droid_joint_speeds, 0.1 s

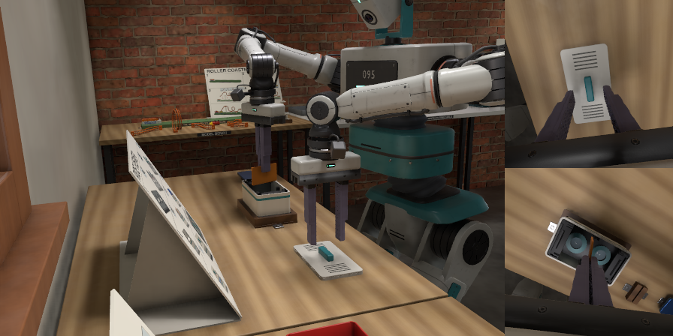R joints 113 25 -109 103 -71 77 64, 423 -77 131, 0 0 -100, 16 -99 0, 2. L joints 98 51 -105 105 -87 80 -48, 452 247 55, 0 0 -100, 98 -18 0, 50. Torso joints 317. Base. Camera 965 995 416, -42 -88 -23, -90 44 -4

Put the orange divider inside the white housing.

[-0.05, -0.02, -0.06, 0.03, -0.06, -0.09, 0.04, 1.00, 0.00, 0.00, 0.00, 0.00, 0.00, 0.00, 0.01, 0.61, 0.002, 0.000, 0.000, 0.00]
